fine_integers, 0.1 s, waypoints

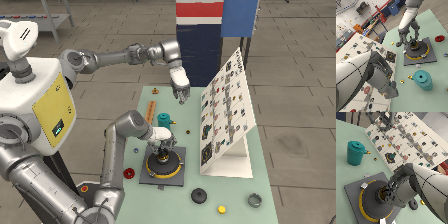R 527 -14 104, 0 -1 -100, 86 52 0, 34, tips 14 25 134, 26 75 135, 7 76 135, -11 47 60. L 571 219 173, 0 0 -100, -54 84 0, 14, tips 16 -29 122, 18 -72 124, 7 -47 80, -11 -43 72. Base. Camera 676 -686 910, -13 74 -66, 99 13 -4
52683,-1419,10406,15386,27308,-68,3355,1445,2547,13402,2590,7467,13522,691,7576,13523,-1088,4712,6017,57108,21948,17274,-8838,30126,31,1426,1614,-2911,12225,1801,-7219,12389,663,-4695,8033,-1088,-4347,7170,0,0,0

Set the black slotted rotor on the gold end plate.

52682,-1427,10524,15385,27309,-71,3581,1445,2447,13402,2584,7618,13519,690,7726,13516,-1087,4719,6018,57099,21928,17285,-9052,30091,40,1494,1609,-2957,12193,1804,-7179,12367,661,-4698,8046,-1088,-4347,7181,0,0,0
